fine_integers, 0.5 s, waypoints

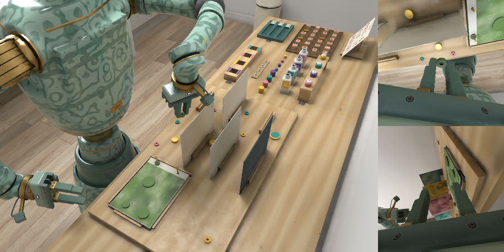R 281 -319 83, 89 42 -17, -15 -8 -99, 40. L 424 2 209, -20 11 -97, -47 -88 0, 17. Base. Camera 820 -576 813, -39 61 -69, 86 52 -3
28096,-31921,8319,-15352,9660,-8232,4037,42362,249,20943,-29700,7477,3403,1684,0,0,0

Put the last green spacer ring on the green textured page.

28081,-31906,8329,-15314,9572,-8232,4037,45701,-9025,16650,-27793,12358,3073,1353,7,-2,-4
